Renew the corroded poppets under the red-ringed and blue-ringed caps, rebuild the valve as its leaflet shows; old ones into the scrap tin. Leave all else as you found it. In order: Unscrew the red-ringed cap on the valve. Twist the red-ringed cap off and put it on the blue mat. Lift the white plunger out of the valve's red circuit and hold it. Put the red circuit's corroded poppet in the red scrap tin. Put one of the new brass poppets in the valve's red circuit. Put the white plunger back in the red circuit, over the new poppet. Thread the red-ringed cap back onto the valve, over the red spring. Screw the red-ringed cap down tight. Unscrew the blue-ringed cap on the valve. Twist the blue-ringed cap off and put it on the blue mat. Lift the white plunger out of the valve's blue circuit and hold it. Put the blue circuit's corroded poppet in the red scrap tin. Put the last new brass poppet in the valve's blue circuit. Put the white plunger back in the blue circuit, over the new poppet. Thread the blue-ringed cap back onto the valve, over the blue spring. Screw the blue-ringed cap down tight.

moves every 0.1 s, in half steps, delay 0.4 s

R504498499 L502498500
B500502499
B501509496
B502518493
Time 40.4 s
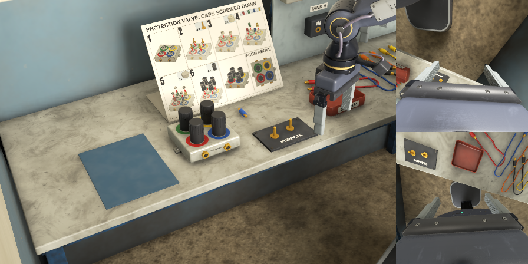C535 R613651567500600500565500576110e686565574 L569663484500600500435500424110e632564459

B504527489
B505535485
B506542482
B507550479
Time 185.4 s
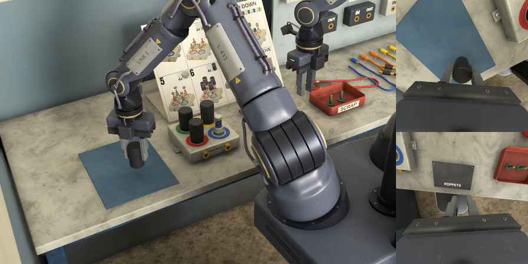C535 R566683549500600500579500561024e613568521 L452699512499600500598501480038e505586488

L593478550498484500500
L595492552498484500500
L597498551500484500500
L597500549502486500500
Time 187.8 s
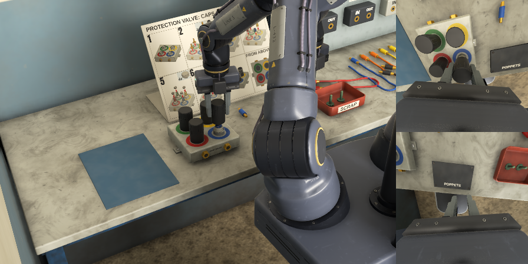C535 R566683549500600500579500561024e613568521 L506696542500600500598500518038e546586497

hold
L500502498
hold
hold
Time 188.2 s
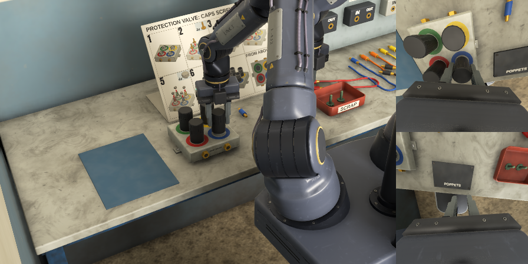C535 R566683549500600500579500561024e613568521 L506702542500600500598500518038e545589500

L500500498500528500500
L500502498500560500500
L500502498500588500500
L500502498500606500500
L500502498500614500500
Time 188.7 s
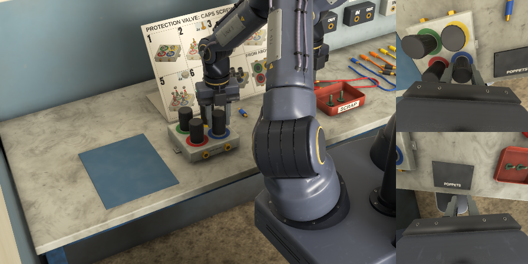C535 R566683549500600500579500561024e613568521 L506702542500600500599500511038e544588500

L500502498500618500500
L500502498500616500500
L500502498500618500500
L500502498500618500500
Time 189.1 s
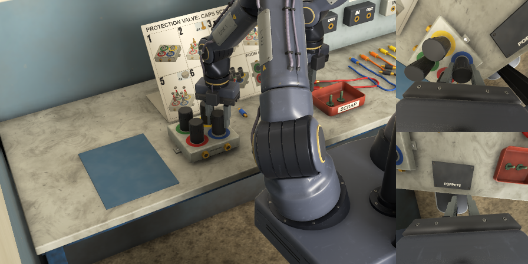C535 R566683549500600500579500561024e613568521 L506702542500600500582500443038e536585497

L500502498500618500500
L500502498500616500500
L500502498500616500500
L500502498500618500500
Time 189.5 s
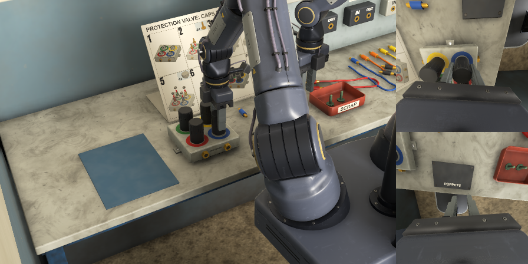C535 R566683549500600500579500561024e613568521 L506702542500600500512500401038e526584494

L500502498500618500500
L500502498500618500500
L500502498500616500500
L500502498500616500500
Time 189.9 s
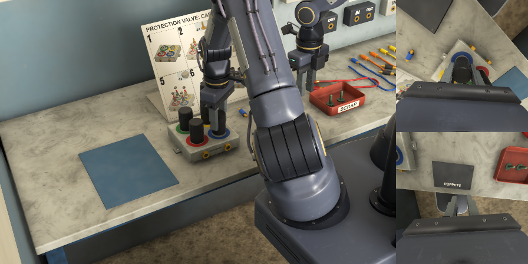C535 R566683549500600500579500561024e613568521 L506702542500600500434500425038e516584491

L500502498500618500500
L500502498500620500500
L500502498500616500500
L500502498500616500500
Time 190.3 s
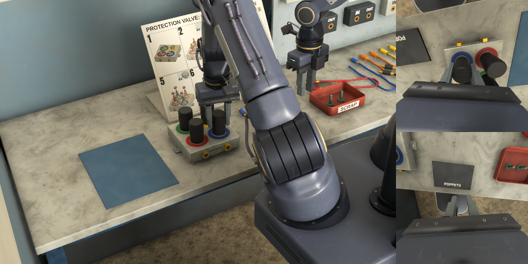C535 R566683549500600500579500561024e613568521 L506702542500600500400500499038e507585489

L500502498500620500500
L500502498500618500500
L500502498500620500500
L500502498500618500500
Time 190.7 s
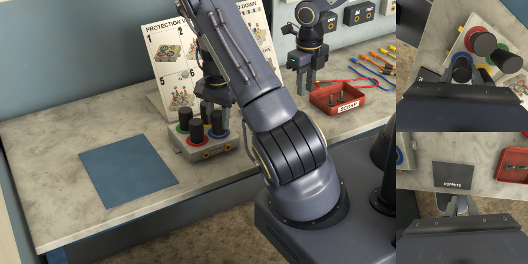C535 R566683549500600500579500561024e613568521 L506702542500600500433500574038e499588486

L500502498500616500500
L500502498500616500500
L500502498500618500500
L500502498500618500500
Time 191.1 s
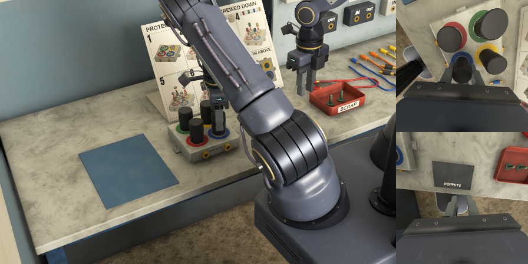C535 R566683549500600500579500561024e613568521 L506702542500600500512500599038e492592484

L500502498500614500500
L500502498500598500500
L500502498500576500500
L500502498500544500500
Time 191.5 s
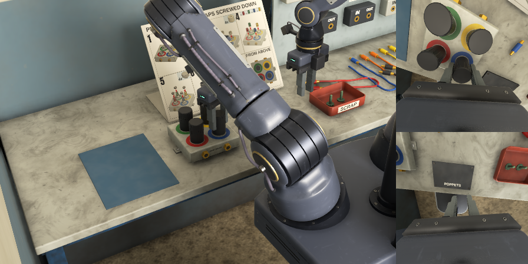C535 R566683549500600500579500561024e613568521 L506702542500600500576500565038e487595483

hold
L500502498500504500500
hold
hold
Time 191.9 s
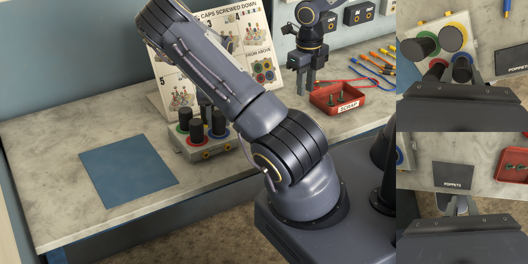C535 R566683549500600500579500561024e613568521 L506702542500600500600500506038e482599482

L502498498
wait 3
L500498498500500500512
hold
hold
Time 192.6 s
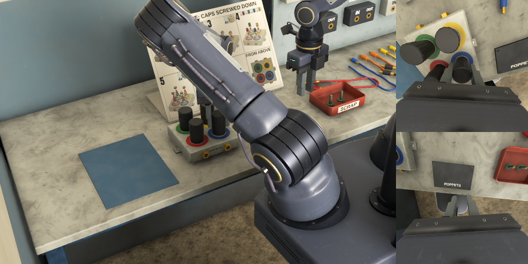C535 R566683549500600500579500561024e613568521 L506702542500600500600500504038e482600481

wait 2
L502500500
L502500500500498500500
L502500500500476500500
L500500498500448500500
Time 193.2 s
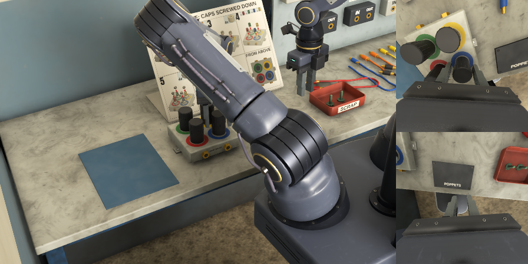C535 R566683549500600500579500561024e613568521 L506702542500600500600500504050e482599481

L500500498500420500500
L502498498500398500500
L502498498500386502500
L502498498500384502500
L502498500500384500500
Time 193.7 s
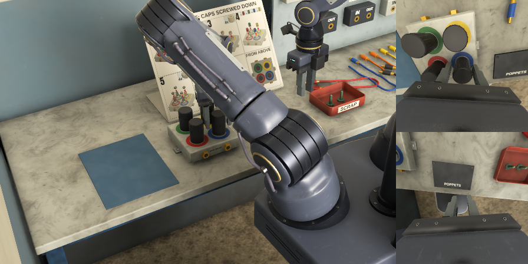C535 R566683549500600500579500561024e613568521 L506702542500600500593500536050e484598482

L502498500500384500500
L502498498500382500500
L502498498500384500500
L500498498500384500500
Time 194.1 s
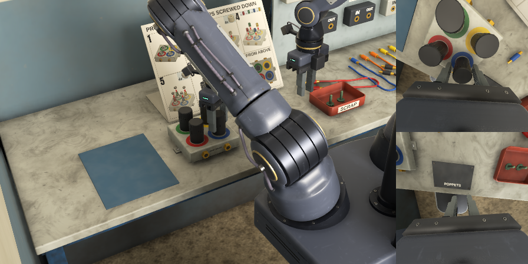C535 R566683549500600500579500561024e613568521 L506702542500600500545500589050e489594483

L500498500500386500500
L502498500500386500500
L502498498500384500500
L502498498500384500500
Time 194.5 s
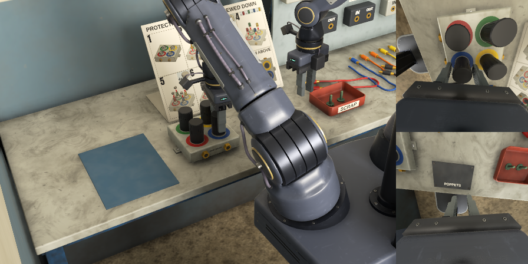C535 R566683549500600500579500561024e613568521 L506702542500600500453500588050e497589486

L500500498500384500500
L502500498498382500500
L502498498500382500500
L502498500500382500500
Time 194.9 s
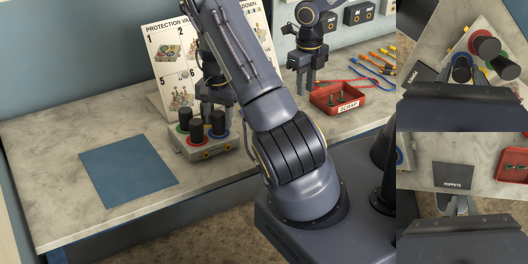C535 R566683549500600500579500561024e613568521 L506702542500600500406500535050e503587488

L500498498500382500500
L500498500500386500500
L500498498500382500500
L502498498500384500500
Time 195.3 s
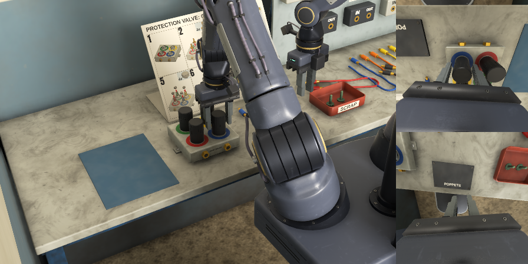C535 R566683549500600500579500561024e613568521 L506702542500600500418500443050e513584491

L502500498500382500500
L502500498500382500500
L500498498500384500500
L500498498500386500500
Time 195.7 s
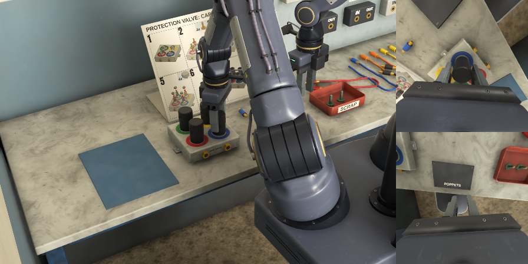C535 R566683549500600500579500561024e613568521 L506702542500600500487500401050e523583493

L500498498500384500500
L502500498500384500500
L502500500500386500500
L502498500500400500500
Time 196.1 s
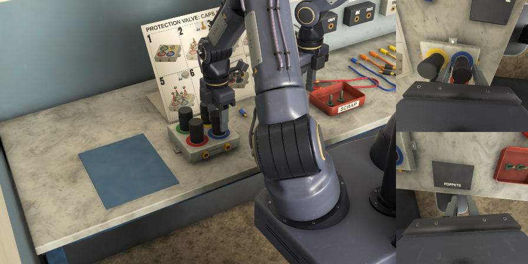C535 R566683549500600500579500561024e613568521 L506702542500600500566500425050e533585496

L500498498500420500460
L500498498500450500460
L500500498500480500460
hold
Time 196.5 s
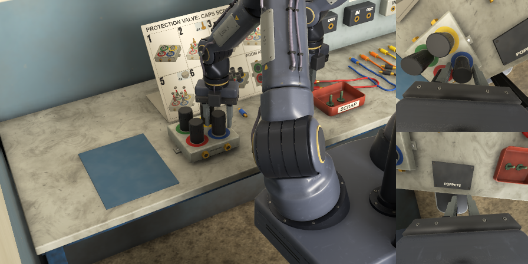C535 R566683549500600500579500561024e613568521 L506702542500600500600500495050e542588499

hold
L500498498500502502490
L500498498500502502490
L500498498500524500490
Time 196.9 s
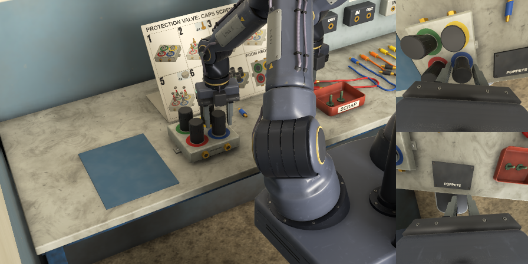C535 R566683549500600500579500561024e613568521 L506702542500600500598500518045e545589500

L500498498500552500500
L500498498500582500500
L500500498500600500500
L500500498500612500500
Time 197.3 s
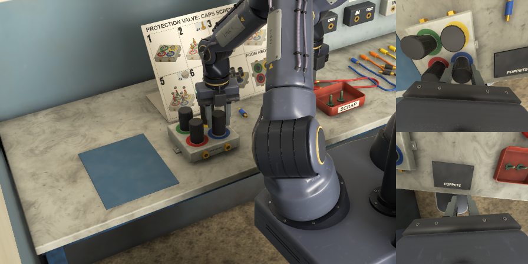C535 R566683549500600500579500561024e613568521 L506702542500600500599500512038e544589500

L500500498500618500500
L500500498500616500500
L500500498500614500500
L500500498500616500500
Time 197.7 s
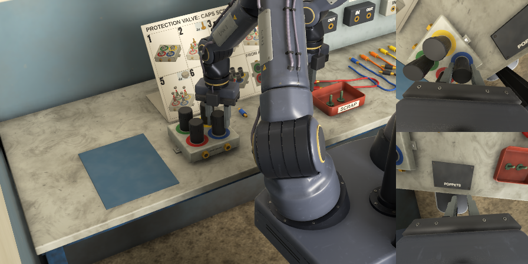C535 R566683549500600500579500561024e613568521 L506702542500600500589500455038e539586498

L498500498500618500500
L498500498500614500500
L498500498502616500500
L498500498502618500500
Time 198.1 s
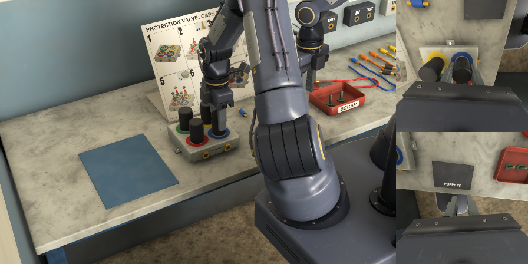C535 R566683549500600500579500561024e613568521 L507702542500600500515500401038e526584495

L500500500500616500500
L500500500500616500500
L500500500500618500500
L500500500500618500500
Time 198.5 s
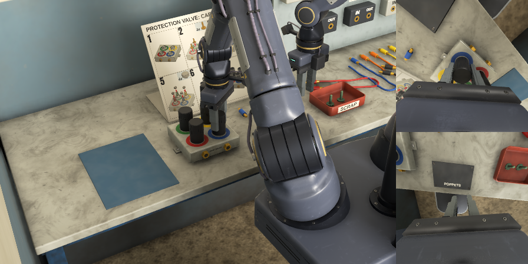C535 R566683549500600500579500561024e613568521 L506702542500600500436500423038e517584492

L500500500500616498500
L500500500500614498500
L500500500500614498500
L500500500500616500500
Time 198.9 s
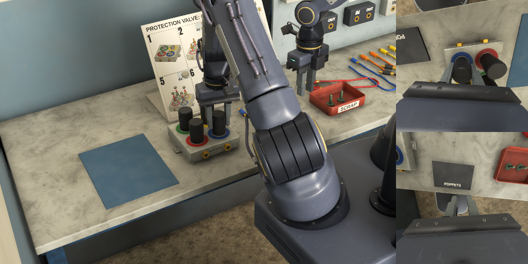C535 R566683549500600500579500561024e613568521 L506702542500600500400500497038e508585489

L500500500500614500500
L502500500500616498500
L502502500500618500500
L502502498500618500500
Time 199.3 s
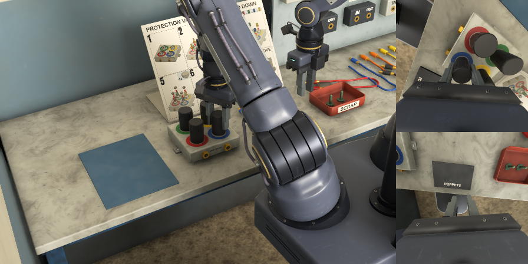C535 R566683549500600500579500561024e613568521 L506702542500600500431500572038e500588487

L502502498500618500500
L502502498498614500500
L502502498498614500500
L502502498498614500500
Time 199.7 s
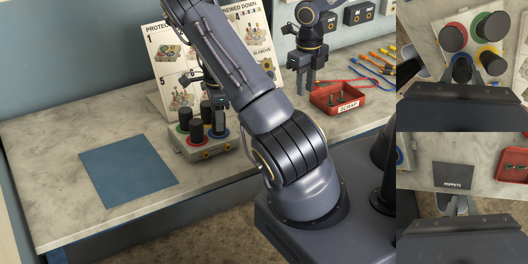C535 R566683549500600500579500561024e613568521 L506702542500600500509500600038e492592485

L502502498498616500500
L500502498500602500500
L500502498500580500500
L500502498498550500500
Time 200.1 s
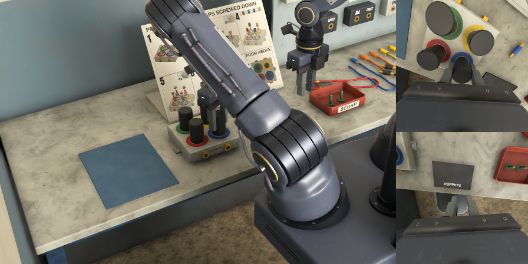C535 R566683549500600500579500561024e613568521 L506702542500600500573500568038e487595483

hold
hold
hold
L500498498500500500500
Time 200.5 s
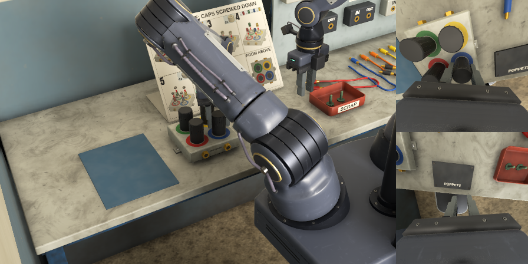C535 R566683549500600500579500561024e613568521 L506702542500600500600500508038e482599482

hold
hold
hold
L502498498500500500500
hold
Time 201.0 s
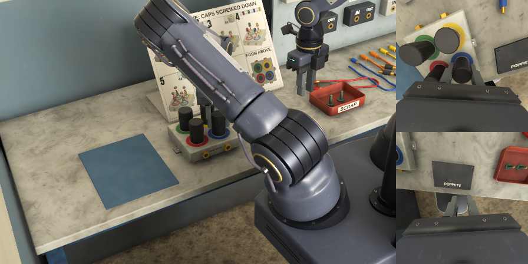C535 R566683549500600500579500561024e613568521 L506702542500600500600500503038e482600481

hold
hold
L500498498500500500512
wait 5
L502500500500496500500
L502500498500472500500
